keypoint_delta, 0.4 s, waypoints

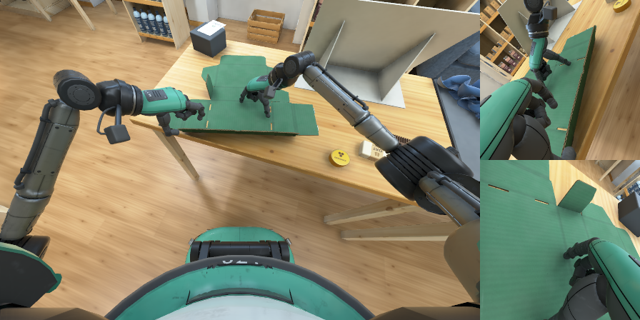R 54 445 440, 0 100 0, -81 0 59, 73, tips 16 -13 123, 15 106 123, 6 44 75, -10 41 65, -21 39 60. L -142 356 283, 15 98 11, -83 18 -52, 39, tips 15 -10 114, 15 -84 116, 6 -44 75, -10 -40 66, -21 -39 59. Base. Head 0 50. Camera 457, 0 90 45, 100 0 0

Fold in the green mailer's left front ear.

R502521498489500507512502487t496510503i504489503m500500500r500500500l501500499 L437510486486501495509504472t500504506i500496506m500500500r500500500l500501499 B500500500 E501500
